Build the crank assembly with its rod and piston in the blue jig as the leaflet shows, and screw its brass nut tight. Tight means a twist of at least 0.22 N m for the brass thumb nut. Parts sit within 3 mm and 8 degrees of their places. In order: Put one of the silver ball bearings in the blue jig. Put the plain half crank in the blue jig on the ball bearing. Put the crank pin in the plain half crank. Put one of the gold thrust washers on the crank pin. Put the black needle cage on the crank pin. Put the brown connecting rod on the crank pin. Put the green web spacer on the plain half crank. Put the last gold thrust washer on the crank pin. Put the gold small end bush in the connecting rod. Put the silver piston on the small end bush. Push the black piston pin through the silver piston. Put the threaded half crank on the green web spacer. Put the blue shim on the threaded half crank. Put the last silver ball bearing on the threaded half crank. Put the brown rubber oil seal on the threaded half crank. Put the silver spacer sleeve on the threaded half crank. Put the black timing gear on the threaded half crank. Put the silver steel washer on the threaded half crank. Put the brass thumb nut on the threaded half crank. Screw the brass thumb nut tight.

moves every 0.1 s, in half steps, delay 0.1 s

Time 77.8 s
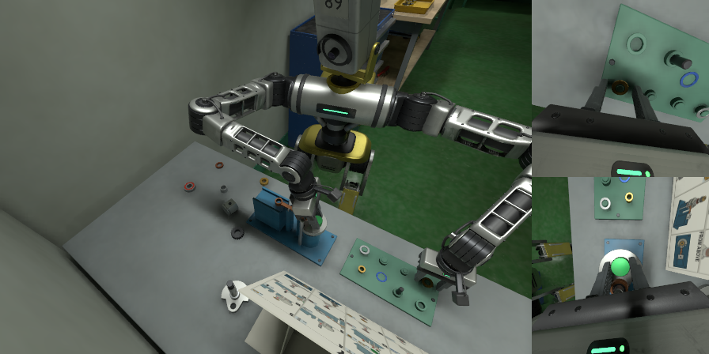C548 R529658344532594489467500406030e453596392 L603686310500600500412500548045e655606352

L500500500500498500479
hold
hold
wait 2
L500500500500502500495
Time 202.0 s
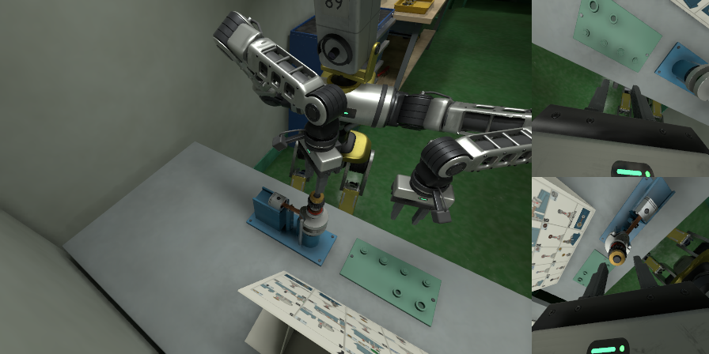C548 R522618349500600500467500594046e479553405 L580641335500600500406500533038e650589351

R426486552
R421492558
R420492560
R421492558e426522566
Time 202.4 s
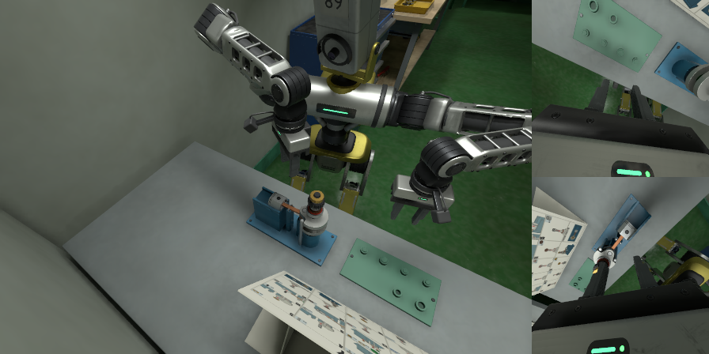C548 R506615361500600500467500594046e466551417 L580641335500600500406500533038e650589351

R425492554e424536556
R442494541e441536538
R464496526e465524524
R484498512
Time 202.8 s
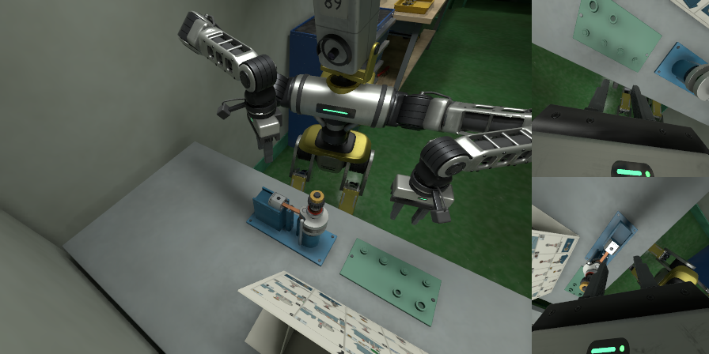C548 R492613371501600500467500594046e451558430 L579641335500600500406500533038e650589351

hold
hold
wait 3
R500502500
hold
